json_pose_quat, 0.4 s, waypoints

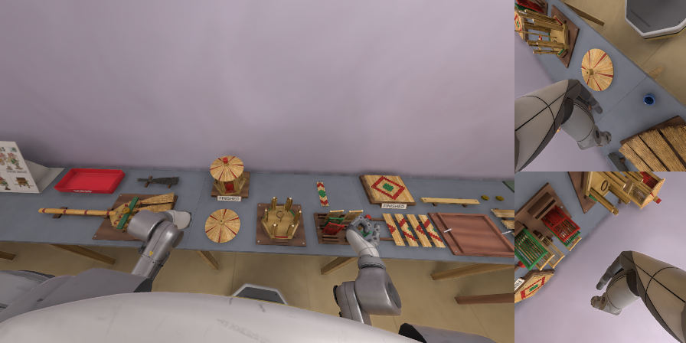R 414 -345 282, 72 -69 -6, 65 71 -27, 6, tips 16 34 134, 17 66 135, 7 47 80, -11 43 71. L 384 396 167, 45 61 -66, -30 79 53, 25, tips 14 -22 134, 17 -79 136, 7 -47 80, -11 -43 71. Base. Camera 126 11 856, 63 9 -78, 14 -99 0
{"right": {"position": [0.414, -0.345, 0.282], "rotation": [0.598, 0.175, 0.705, -0.340], "gripper": 0.006, "thumb": [0.016, 0.034, 0.134], "index": [0.017, 0.066, 0.135], "middle": [0.007, 0.047, 0.080], "ring": [-0.011, 0.043, 0.071]}, "left": {"position": [0.384, 0.396, 0.167], "rotation": [0.271, -0.070, 0.907, 0.314], "gripper": 0.025, "thumb": [0.014, -0.022, 0.134], "index": [0.017, -0.079, 0.136], "middle": [0.007, -0.047, 0.080], "ring": [-0.011, -0.043, 0.071]}, "base": [0.000, 0.000, 0.000]}

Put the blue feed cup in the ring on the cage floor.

{"right": {"position": [0.408, -0.305, 0.253], "rotation": [0.486, 0.300, 0.785, -0.240], "gripper": 0.007, "thumb": [0.015, 0.034, 0.134]}, "left": {"position": [0.362, 0.416, 0.150], "rotation": [0.180, -0.121, 0.968, 0.123], "thumb": [0.014, -0.021, 0.134], "middle": [0.007, -0.047, 0.081]}}
